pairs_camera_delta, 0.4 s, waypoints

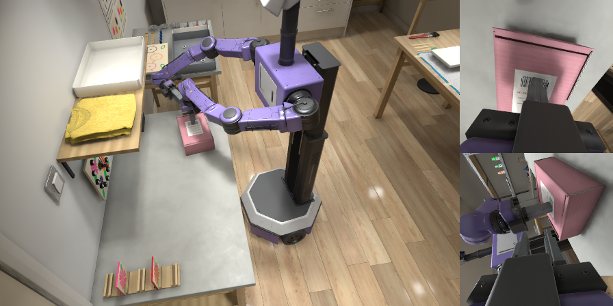R -258 -279 1627, 66 65 -38, -4 53 84, 30. L -192 -165 1602, 3 67 74, 96 -23 17, 0. Base. Camera 1150, -6 -67 -74

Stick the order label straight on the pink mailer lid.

R: position x=-3 y=+1 z=+2 rotation rx=-0.1 ry=+0.1 rz=-0.1 | L: position x=+0 y=+4 z=+5 rotation rx=+0.1 ry=+0.1 rz=-0.2 | base forward=+0 left=+0 turn_left=+0.0
